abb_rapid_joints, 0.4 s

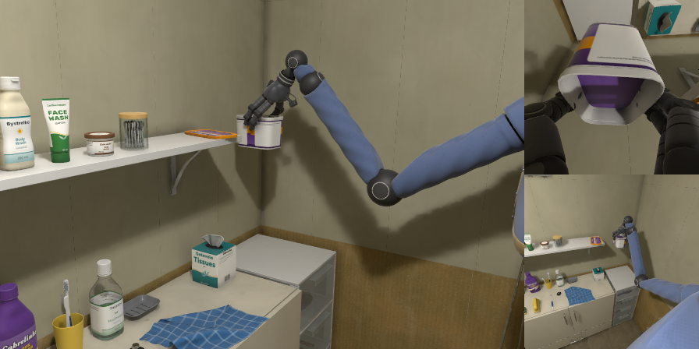R joints 53 0 2 91 -12 -109 -75, 1034 -256 549, 57 -6 -82, 12 99 1, 96, tips 0 -63 177, 15 55 178, -15 56 178. Torso joints 929. Camera 170 1171 717, 50 -84 -22, -86 -52 2
MoveAbsJ [53.0,0.1,2.2,91.1,-12.4,-109.5,-74.5], vmax, fine, tool0;
g_MoveTo 96.1;
Set_thumb [0.0,-62.8,176.7];
Set_index [15.2,55.5,178.0];
Set_middle [-15.2,56.1,178.3];
Set_torso [928.9];

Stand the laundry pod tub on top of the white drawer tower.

MoveAbsJ [44.4,1.1,4.2,94.7,-13.6,-104.5,-75.2], vmax, fine, tool0;
g_MoveTo 81.2;
Set_thumb [0.0,-44.7,176.3];
Set_index [15.2,39.6,177.0];
Set_middle [-15.2,39.3,177.2];
